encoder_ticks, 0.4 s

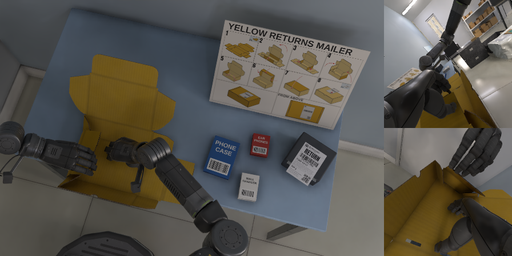R joints 64 36 -77 93 88 -53 -38, 454 -57 796, 1 2 -100, 9 100 2, 89, tips 15 -5 124, 21 98 125, 4 99 125, -13 99 122, -28 99 105. L joints 46 44 -53 111 102 -53 -48, 380 36 896, 0 -42 -91, 1 91 -42, 36, tips 15 -22 124, 21 -73 125, 4 -73 125, -12 -74 122, -28 -76 110. Torso joints 275. Base. Camera 189 -330 2082, 31 7 -95, 24 -97 1
2771,2459,1167,3101,3051,1441,1611,89,15,-5,124,21,98,125,4,99,125,-13,99,122,-28,99,105,2574,2553,1441,3311,3209,1448,1499,36,15,-22,124,21,-73,125,4,-73,125,-12,-74,122,-28,-76,110,275,0,0,2048

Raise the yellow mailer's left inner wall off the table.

2766,2456,1159,3092,3043,1439,1615,88,18,-5,124,21,98,125,2,97,127,-13,99,122,-28,99,105,2536,2633,1529,3319,3336,1411,1412,95,16,17,121,21,-97,125,4,-98,125,-12,-98,122,-27,-96,107,275,0,0,2048
